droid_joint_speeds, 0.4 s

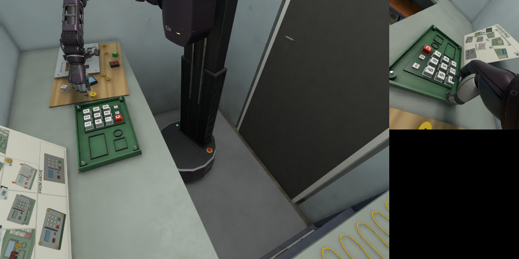R joints 92 53 -120 103 86 -24 -1, 492 -149 953, 0 1 -100, 62 78 1, 16, tips 12 19 104, 13 60 105, 5 36 62, -9 34 55, -19 34 48. Torso joints 752. Base. Camera 678 597 1501, -51 -39 -77, -68 73 7

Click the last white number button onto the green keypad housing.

[-0.17, 0.39, 0.24, -0.43, 0.65, -0.14, -0.80, 0.80, 0.000, 0.000, 0.000, 0.000, 0.000, 0.000, 0.000, 0.000, 0.000, 0.000, 0.000, 0.002, -0.001, 0.000, 0.002, 0.005, 0.000, 0.000, 0.000]
